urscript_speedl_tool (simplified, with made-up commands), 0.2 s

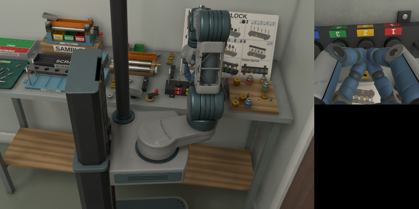R 173 880 1214, 0 100 1, -59 -1 81, 0, tips 0 -10 157, 9 0 158, 0 10 158, -10 0 157. Base. Camera 963, 2 65 76, 100 -3 0

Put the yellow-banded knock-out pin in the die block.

speedl(in_tool([0.000, 0.001, -0.002, 0.00, 0.00, 0.04]), a=5)
rq_move(255)
set_thumb([0.000, -0.029, 0.016])
set_index([0.041, 0.000, 0.023])
set_middle([0.000, 0.049, 0.026])
set_ring([-0.040, 0.000, 0.024])
set_base([0.000, 0.000, 0.00])
